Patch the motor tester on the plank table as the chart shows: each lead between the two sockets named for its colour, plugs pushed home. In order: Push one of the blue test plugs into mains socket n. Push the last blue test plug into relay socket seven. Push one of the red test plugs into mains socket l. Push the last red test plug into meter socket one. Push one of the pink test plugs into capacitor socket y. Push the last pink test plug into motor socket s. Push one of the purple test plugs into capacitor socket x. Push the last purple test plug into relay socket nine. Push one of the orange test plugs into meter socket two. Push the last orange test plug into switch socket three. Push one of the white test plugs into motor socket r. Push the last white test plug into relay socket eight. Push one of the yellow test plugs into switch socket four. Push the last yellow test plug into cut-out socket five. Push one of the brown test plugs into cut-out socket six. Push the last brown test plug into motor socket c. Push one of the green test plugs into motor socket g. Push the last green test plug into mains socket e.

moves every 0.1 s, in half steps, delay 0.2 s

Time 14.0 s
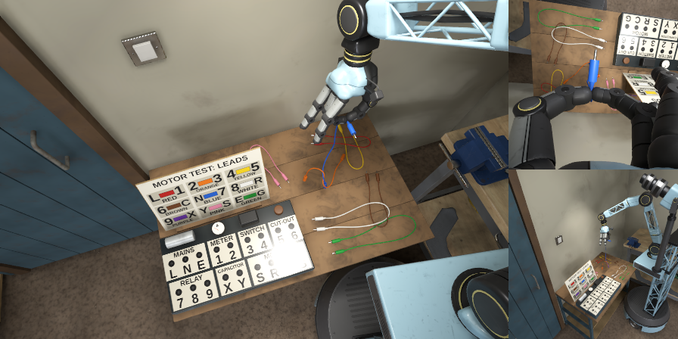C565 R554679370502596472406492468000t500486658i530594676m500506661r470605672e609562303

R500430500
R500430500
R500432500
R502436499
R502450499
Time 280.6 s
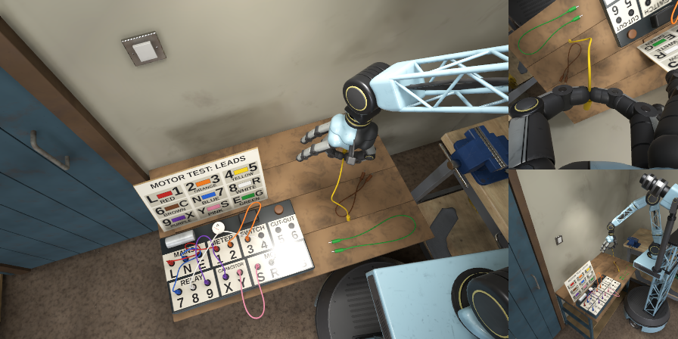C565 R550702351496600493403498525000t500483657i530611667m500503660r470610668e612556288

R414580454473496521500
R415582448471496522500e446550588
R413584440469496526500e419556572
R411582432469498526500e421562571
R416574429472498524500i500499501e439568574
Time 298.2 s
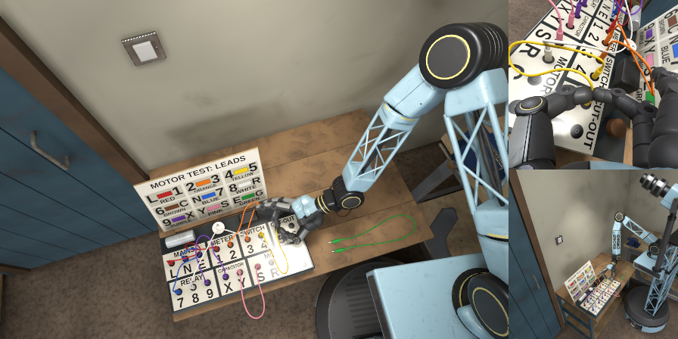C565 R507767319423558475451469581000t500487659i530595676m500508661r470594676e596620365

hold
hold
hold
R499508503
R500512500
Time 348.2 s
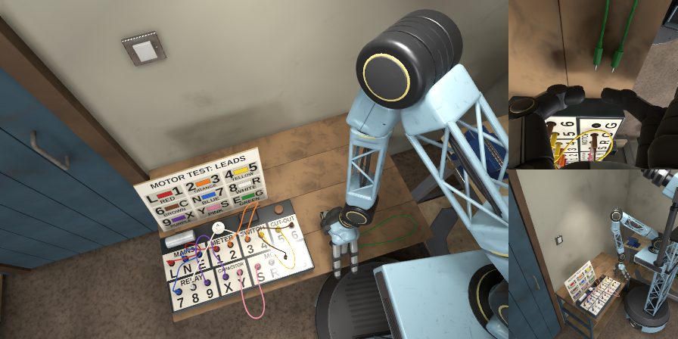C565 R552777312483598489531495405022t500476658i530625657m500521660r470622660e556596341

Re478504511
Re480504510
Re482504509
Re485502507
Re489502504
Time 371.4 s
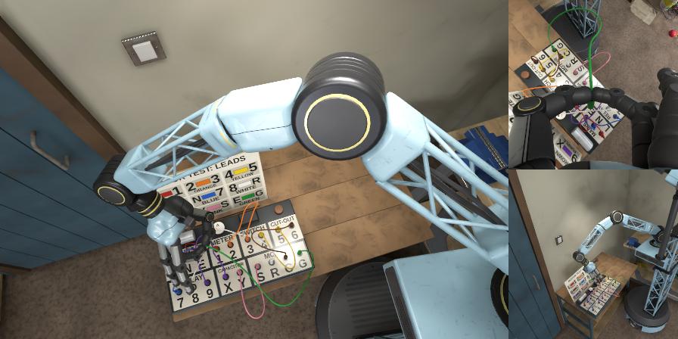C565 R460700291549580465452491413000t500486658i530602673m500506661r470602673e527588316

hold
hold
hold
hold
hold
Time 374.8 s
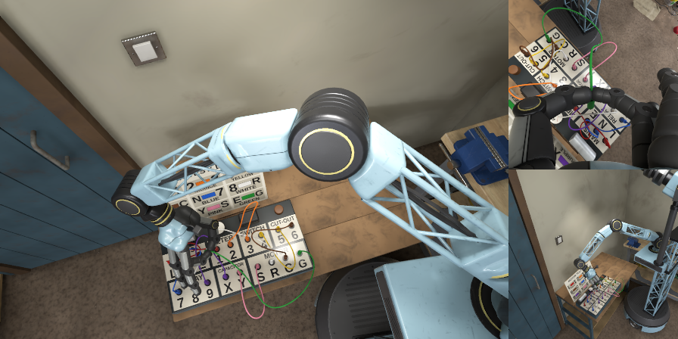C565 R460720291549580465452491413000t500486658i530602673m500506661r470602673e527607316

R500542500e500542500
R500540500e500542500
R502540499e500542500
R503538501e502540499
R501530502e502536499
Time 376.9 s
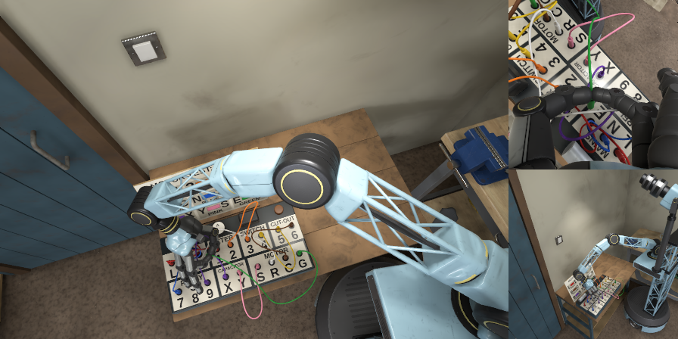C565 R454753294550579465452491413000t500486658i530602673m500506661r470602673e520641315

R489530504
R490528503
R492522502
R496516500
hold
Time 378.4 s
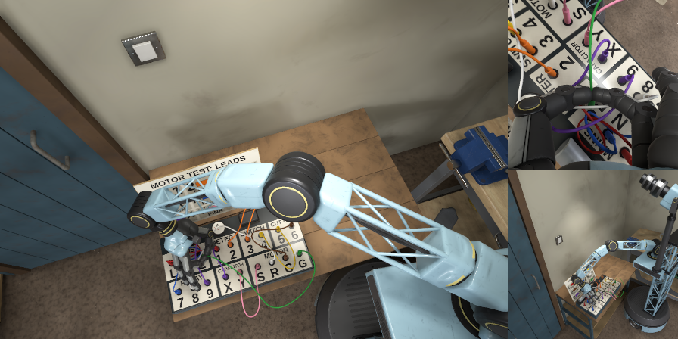C565 R448765296549580465452491412000t500486658i530595676m500506661r470595676e515654313

R489502504
R494502501
hold
hold
hold
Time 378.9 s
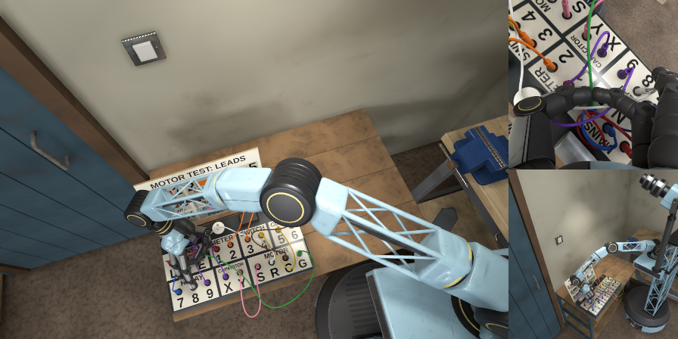C565 R445766297549580465452491413000t500486658i530595676m500506661r470595676e514658312

hold
hold
hold
hold
hold
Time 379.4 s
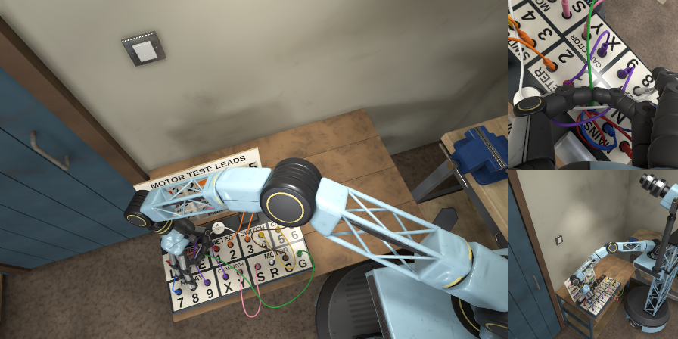C565 R445766297549580465452491413000t500486658i530595676m500506661r470595676e514658312

hold
hold
hold
hold
hold
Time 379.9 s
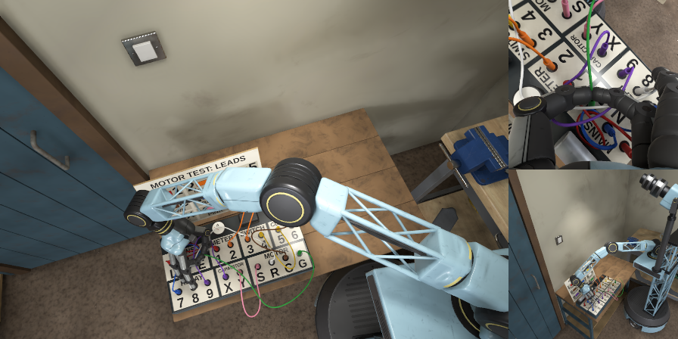C565 R445766297549580465452491413000t500486658i530595676m500506661r470595676e514658312

hold
hold
hold
hold
hold
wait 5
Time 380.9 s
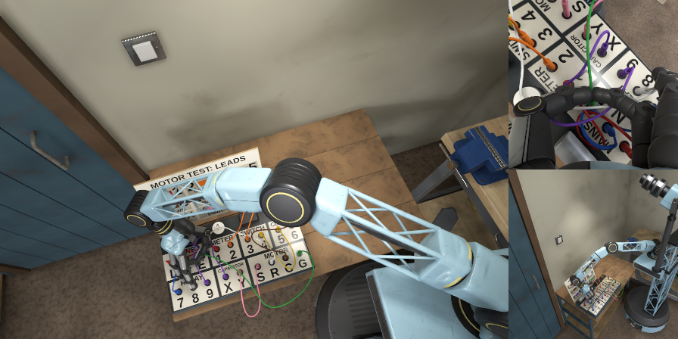C565 R445766297549580465452491413000t500486658i530595676m500506661r470595676e514658312

Ri500499500m500489493
Rt500505498m500490494
Rt500504498m500491494
Rt500503499i500501499m500493496r500501500
Ri500504498r500504499
Ri500506497r500505498
Ri500506497r500505497
Ri500505498r500504498
Rr500503498
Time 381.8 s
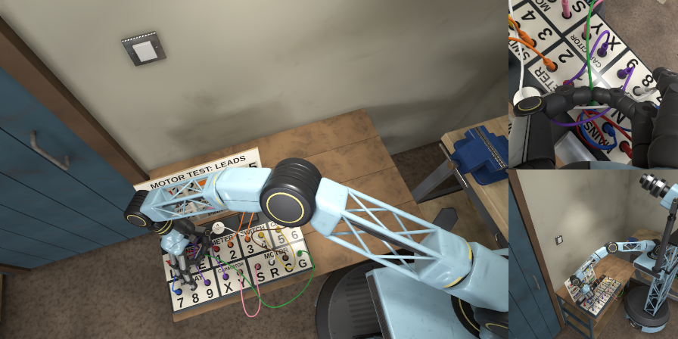C565 R445766297549580465452491413000t500486658i530597675m500506662r470598675e514658312

hold
hold
hold
Ri500501500
Rr500501500
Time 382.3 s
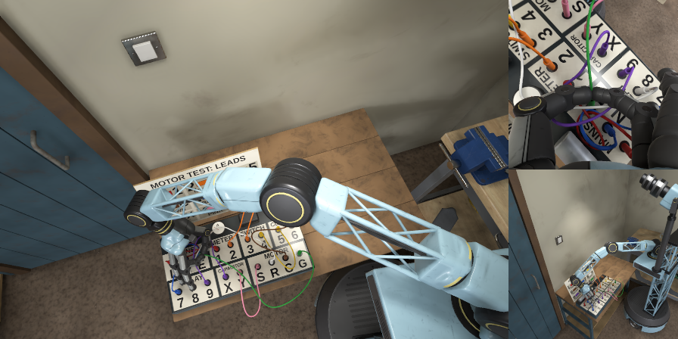C565 R445766297549580465452491413000t500486658i530602673m500506662r470601673e514658312

hold
hold
Ri500500499
Ri500501499
Ri500500499
hold
Ri500499500
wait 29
R498500501
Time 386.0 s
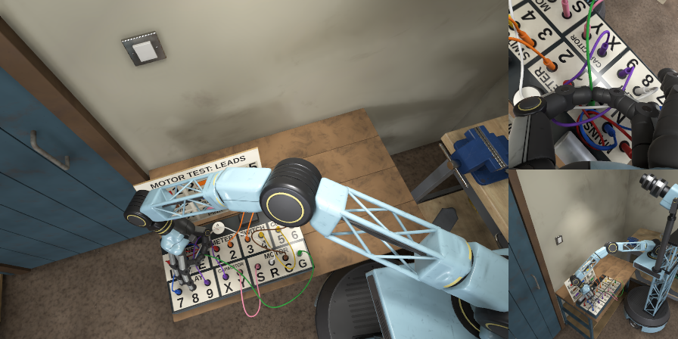C565 R445766297549580465452491413000t500486658i530602672m500506662r470602673e514658312

R498504501
R498508501
R500508500i500499501m500492495r500499500
R498510501t500504498i500497502m500491495r500497501
R498512501t500505498i500495503m500490494r500496502
Rt500505497i500495503m500489493r500495502
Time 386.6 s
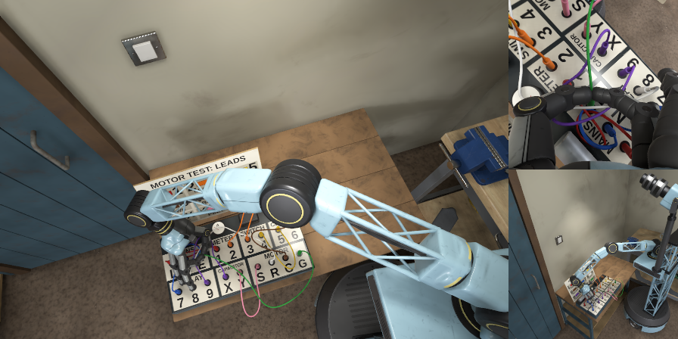C565 R445767297549580465452491412000t500486658i530602672m500506662r470602673e514659312

Rt500506497i500496502r500496502
Ri500497501m500488493r500496502
hold
R497510502m500488493
R495508503i500499500
R493506504
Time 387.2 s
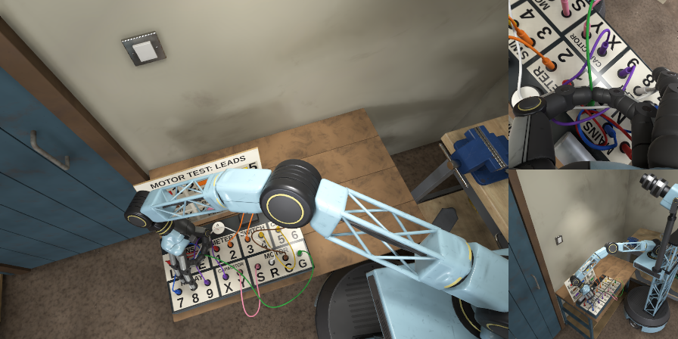C565 R445767297549580465452491412000t500486657i530595676m500506661r470595676e514659311

R489504504
R484504505
R486504504
R490506503
hold
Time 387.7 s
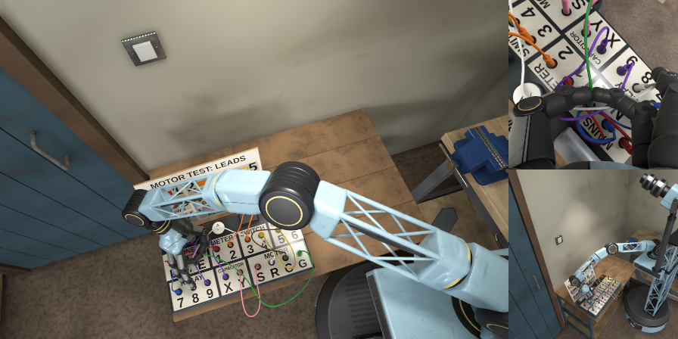C565 R443766298549580465452491412000t500486657i530594676m500506661r470595676e513661311

hold
hold
hold
R503508501
R509506499
R513506499t500505498i500501500m500490494r500501499
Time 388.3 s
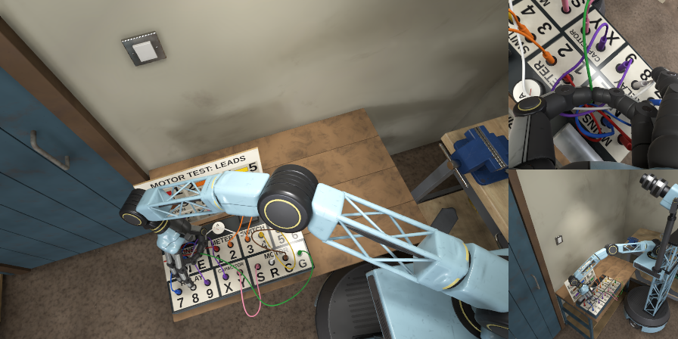C565 R442766298549580465453491412000t500486657i530594676m500506661r470594677e512662310

R517504497t500503499i500506498m500493496r500506497
R517500497i500510496r500510495
R517498497i500510495m500492495r500510495
R518496499t500504498i500504498m500491495r500505498
R517498501t500503499i500499500m500493496r500499500
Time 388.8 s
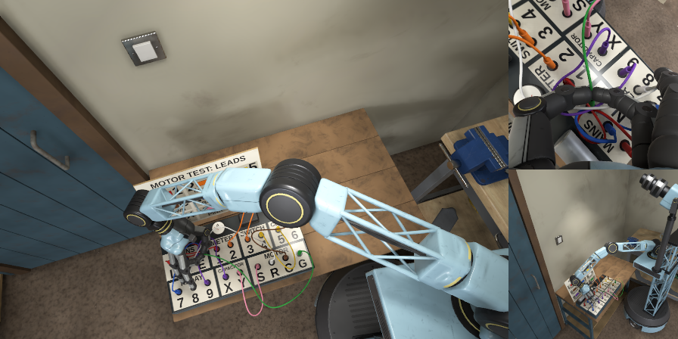C565 R445766297549580465452491412000t500486658i530599674m500506662r470599674e514658312

R514498503
Rt500504498i500496502m500492495r500496502
Ri500495502m500491494r500496502
Rt500505498i500495503m500490494r500495503
Rt500505497i500495502m500489493r500495502
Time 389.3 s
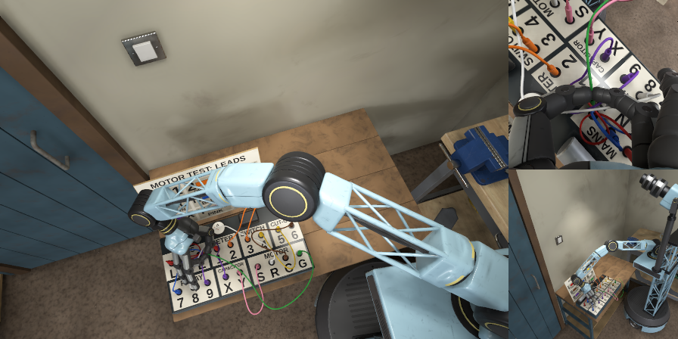C565 R448765297549580465452491412000t500486658i530602673m500506662r470601673e515655314

Rt500506497i500497502m500488492r500496502
R500502504
R497504507i500499501
R492504507
R487504505i500499500
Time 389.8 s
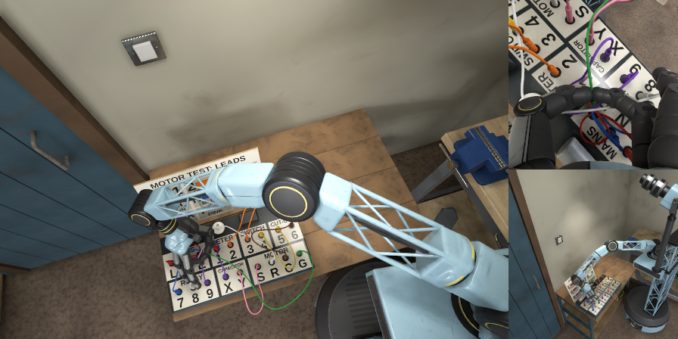C565 R448766298549580465452491412000t500487658i530596676m500506662r470595676e515655314

R486506504
R487508501m500488493
R491510496
R496512493
R499512494
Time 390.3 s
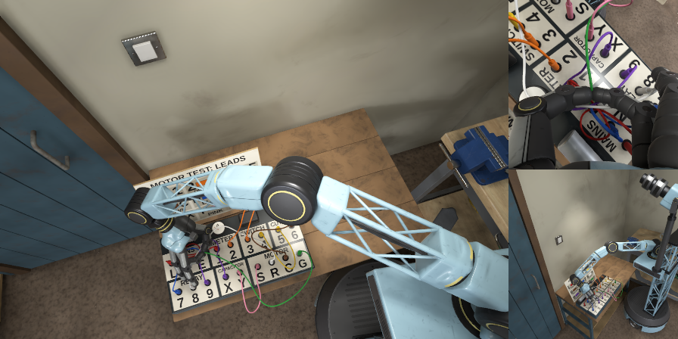C565 R445765299549580465452491412000t500487657i530594676m500506661r470595676e514658312

hold
hold
hold
R501510502
R504510502
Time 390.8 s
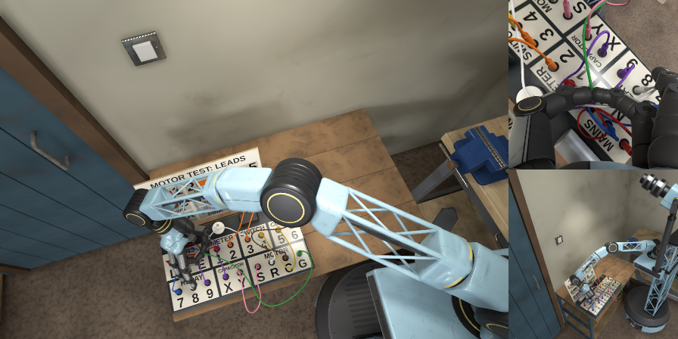C565 R445765298549580465452491413000t500487657i530595676m500506661r470595676e514658312

R508508502
R511506503
R505504504
R500502504
R497502502
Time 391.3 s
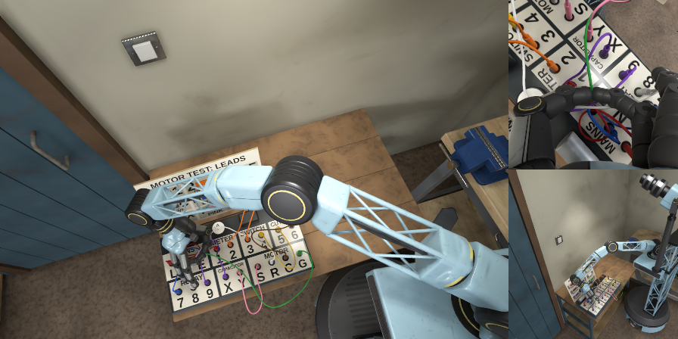C565 R446765298549580465452491412000t500487657i530595676m500506661r470595676e515657313

R494502501
hold
R498504501
hold
hold
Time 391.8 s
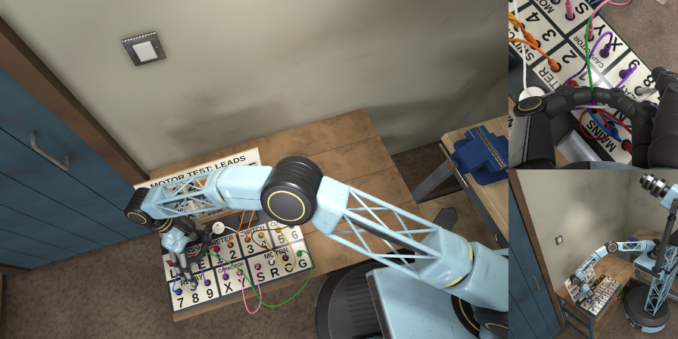C565 R445765298549580465452491412000t500487657i530595676m500506661r470595676e514657312

R502504499
R504504500
R508502498
R508500498
R503500501t500505498m500489494
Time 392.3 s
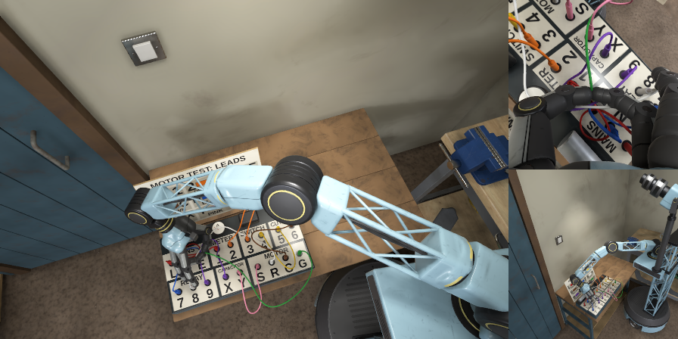C565 R446765298549580465452491412000t500487657i530595676m500506661r470595676e515657313

R495498503t500503498m500492495
R492500502t500503499i500503499m500493496r500502499
R494500501i500505498r500505498
Ri500506497r500506497
hold
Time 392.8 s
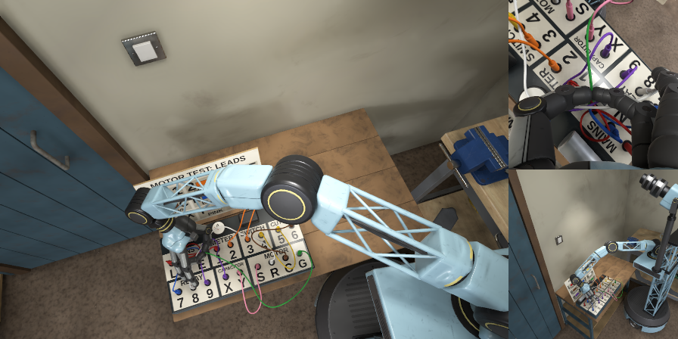C565 R446765298549580465452491412000t500486658i530595676m500506662r470595676e514657313

Ri500503498r500503498
Ri500502499r500502499
Rr500502499
R498498501
R494498501
R488496503
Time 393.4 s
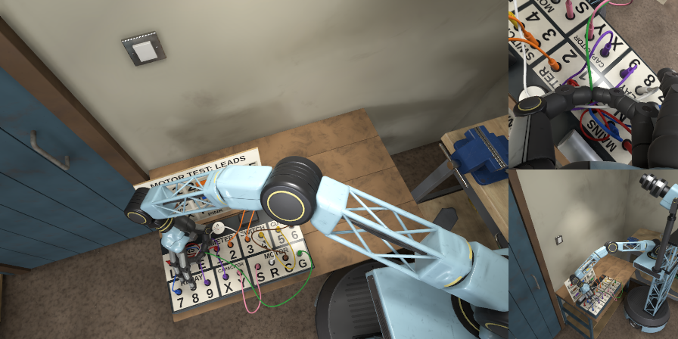C565 R445765299549580465452491412000t500486658i530602673m500506662r470602673e514658312

R485496502
R483496503
R487498501
R495500499
R504500495t500504498i500498501m500492495r500498501
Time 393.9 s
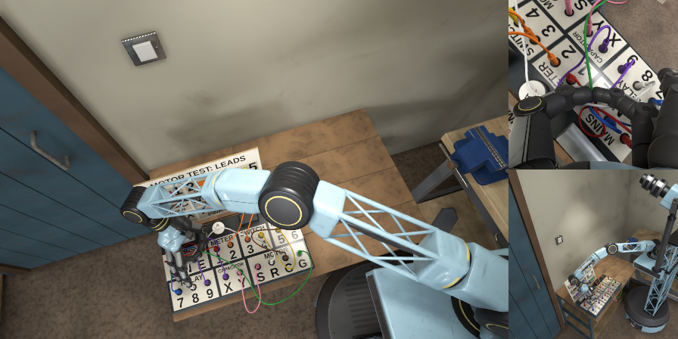C565 R442764299549580465452491413000t500486658i530602673m500506662r470602673e513661311

R510500494i500496502m500491494r500496502
R514502492t500503499m500493496
R512502493i500499501r500499500
R509500495i500502499r500502499
R505500497t500503498r500503498
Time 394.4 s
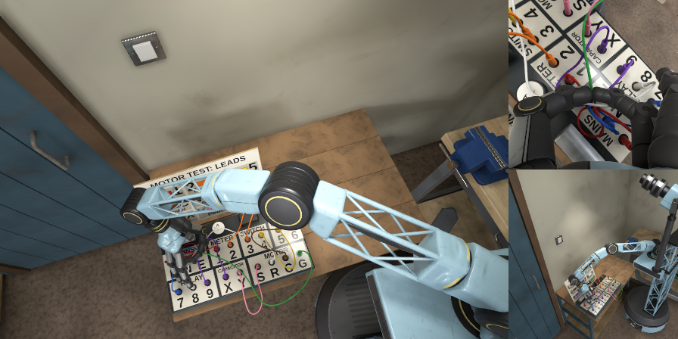C565 R443765298549580465452491412000t500486658i530599674m500506662r470599674e513660311

Ri500502499r500503499
hold
Rr500502499
Ri500501499
R500498500
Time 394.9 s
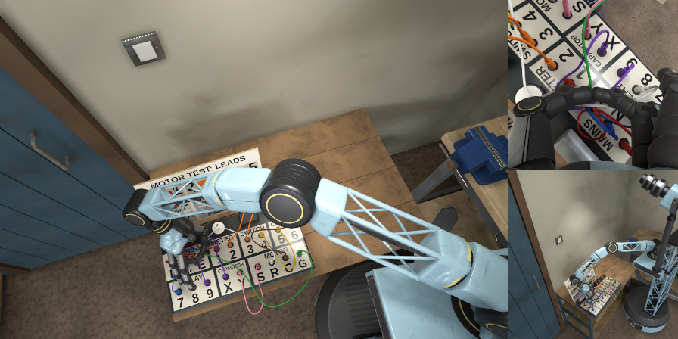C565 R444765297549580465452491413000t500486658i530602673m500506662r470602673e514658311

R498498501
R497498499
R497500499
hold
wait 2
R500500500
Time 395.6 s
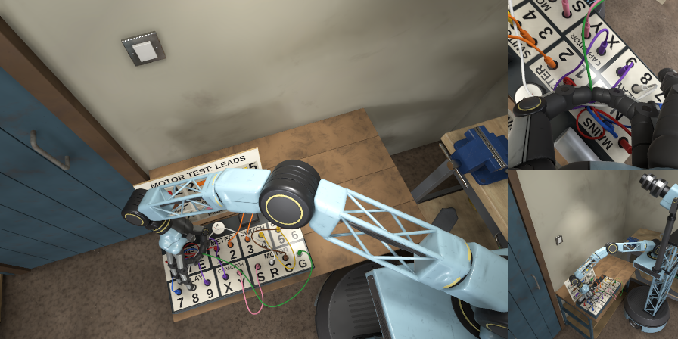C565 R444765298549580465452491413000t500486658i530603672m500506662r470602673e513659311

R500504500
R500508500
R500508500
hold
Rt500504498i500499501m500492495r500499501
Rt500505498i500496502m500491495r500497502
Ri500495503m500490494r500495503
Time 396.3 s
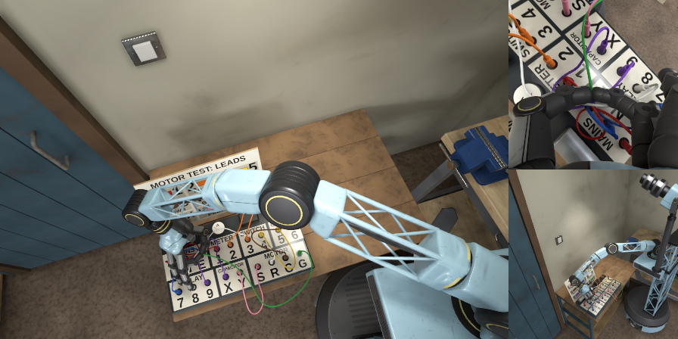C565 R443766297549580465452491413000t500486658i530603672m500506662r470602673e513660311

Rt500506497i500494503r500495502
Rm500489493r500496502
R497504499t500507497i500497501m500488493r500497501
R494504501i500498501r500498501
R492504502
R489504504
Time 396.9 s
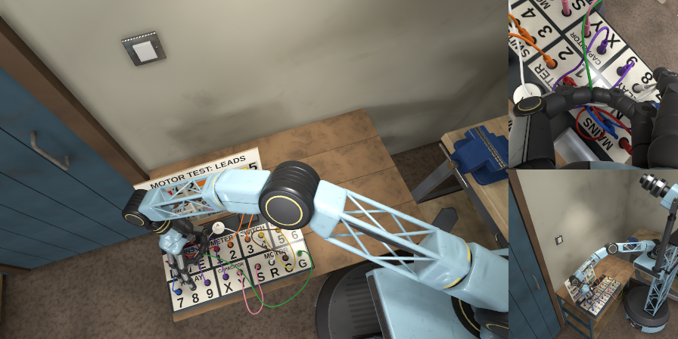C565 R443766297549580465452491413000t500486658i530596676m500506662r470596676e513660311

R487506505
R487508505t500506497
R488510507
R490512506
R495514503m500489493
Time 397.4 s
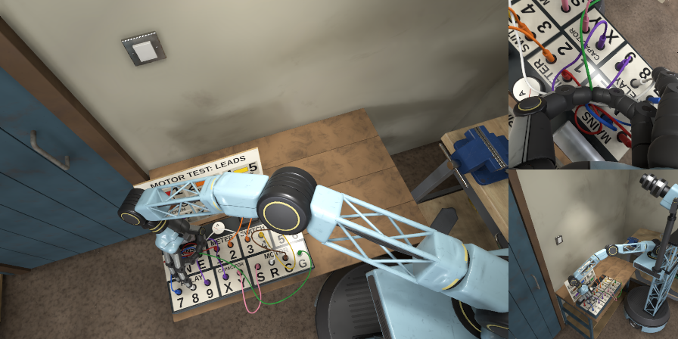C565 R440765298549580465452491412000t500486658i530595676m500506662r470595676e512664309

R500514500t500503499i500504498m500493496r500504498
Ri500508496r500509496
R500510500i500511494r500511494
Ri500510495r500510495
Ri500508496r500507496
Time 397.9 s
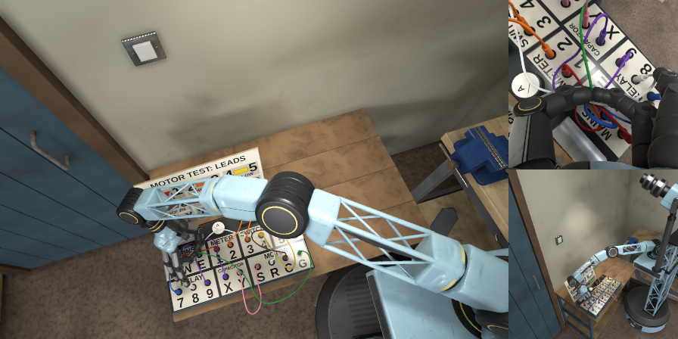C565 R439766299549580465453491412000t500486657i530598675m500506661r470598675e511667308

Ri500505497r500505497
hold
hold
R503514501
R504518500r500501499
R506526499
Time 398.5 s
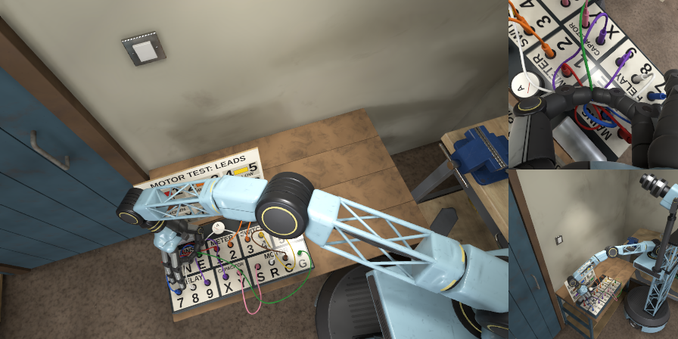C565 R439766299549580465453491412000t500486657i530609668m500506661r470609669e511667308

R506530499
R510528497
R510528497
hold
hold
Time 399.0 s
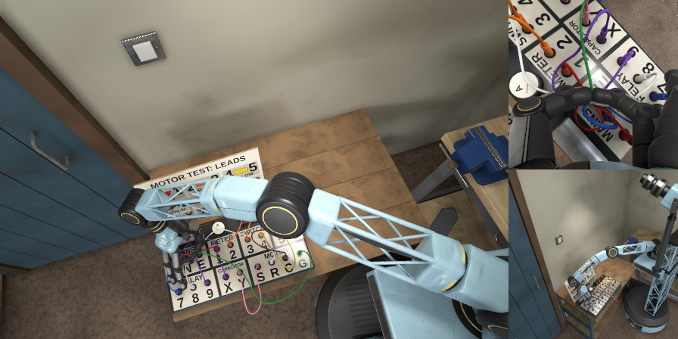C565 R439768299548580465452491412000t500487656i530610668m500507660r470610668e511667308

R509524495i500501499m500492498r500501500
R509522495t500500501i500504497m500497499r500504497
R509518495t500494502i500510493m500507501r500510493
R509510495t500490502i500512491m500514501r500513490
R508500498t500490502i500510492m500515502r500512490
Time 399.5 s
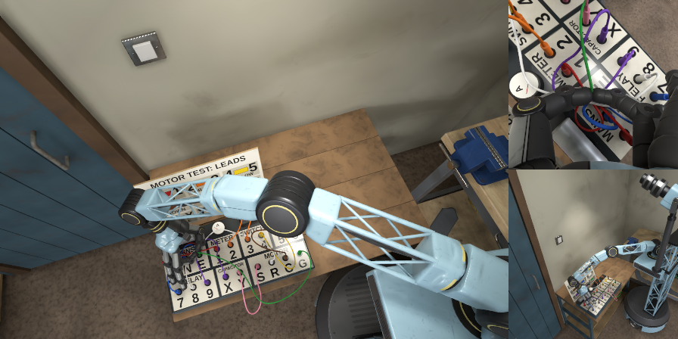C565 R439768299548581466452491412000t500486655i530612667m500507659r470612667e511667308

R504490500t500491502i500507494m500516504r500509492
R497474511t500493501i500504497m500512502
R491464524502500499500t500498501r500504496
R493452539513500499500m500501500
R500444547526500501500t500502500m500497500r500502498
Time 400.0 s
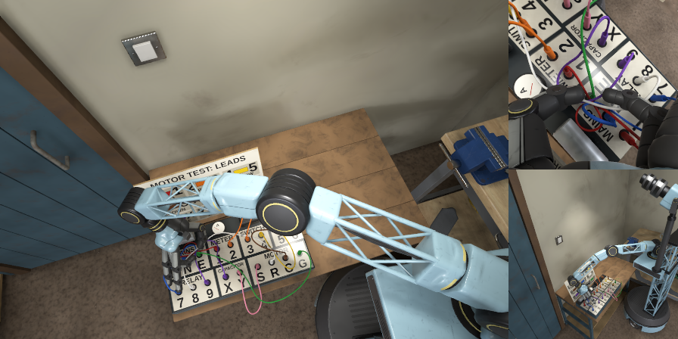C565 R440765300549580466452491412027t500475658i530625656m500525660r470626655e512665309

R504440546531500500500m500495500r500502498
R504448542529502501500t500501500r500501499
R502464531523502503500r500501500
R504478519514500501500r500498502
R502490508
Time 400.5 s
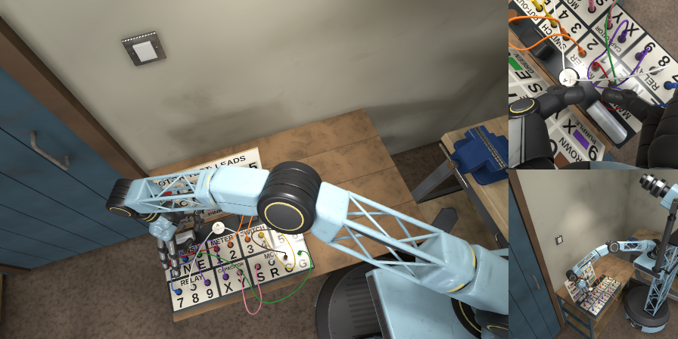C565 R440752312549586484452511413023t500476658i530625657m500522660r470627654e513652306

Rr500498502
hold
Rr500499501
R500498500
R500486500
R500468500
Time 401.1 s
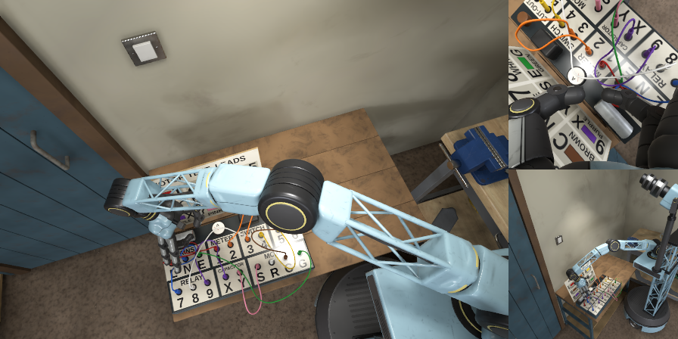C565 R440750314549586488452515413022t500476658i530625657m500522660r470625656e513648306

R502440499
R503418498
R506404487502500503500
R510406473502500508500t500498500m500502500
R517412455504500514500t500495500m500505500e550400514
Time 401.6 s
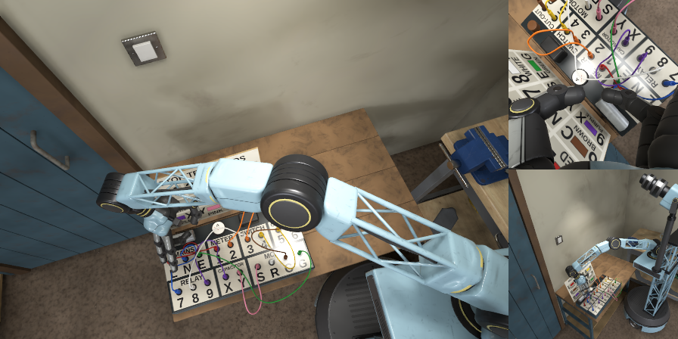C565 R440738314549587488452515413022t500476658i530625657m500522660r470625657e515641305

R522422443503500517500t500491500m500508500e559400521
R520440448502500515500t500489501m500511500e550418510
R513460460502500511500t500488504m500512504
R507482480500500507500t500489508m500512509
Rm500508508
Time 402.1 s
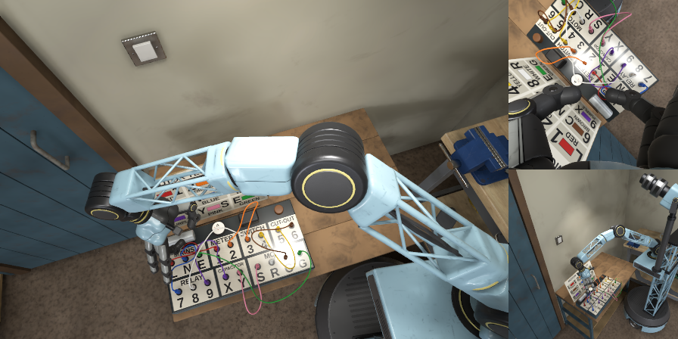C565 R444716302538592492451512414036t500469658i530625657m500529660r470625657e528615307

hold
hold
hold
hold
hold
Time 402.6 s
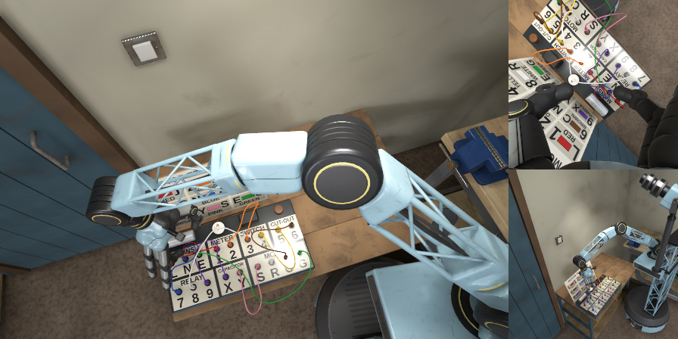C565 R444714300535593492451511414059t500458667i530625657m500541669r470625657e530611306

Rt500499500
hold
hold
hold
hold
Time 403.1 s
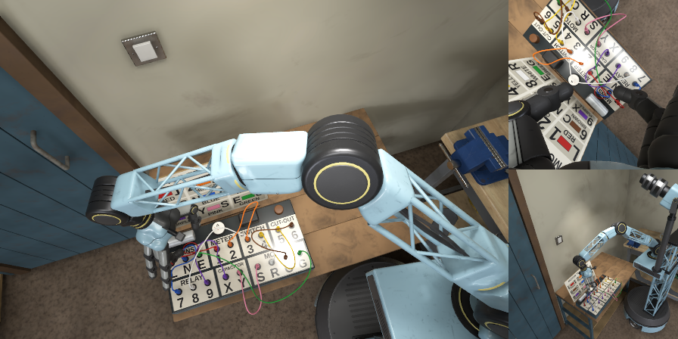C565 R445714300535593492450511414060t500457667i530625657m500541669r470625657e530611306

hold
hold
hold
hold
hold
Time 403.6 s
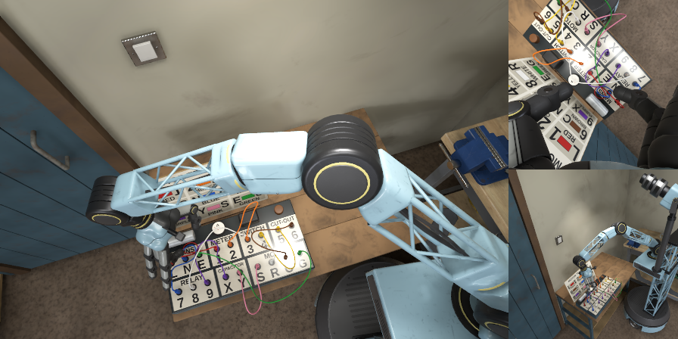C565 R444714300535593492450511414060t500457667i530625657m500541669r470625657e530611306

done
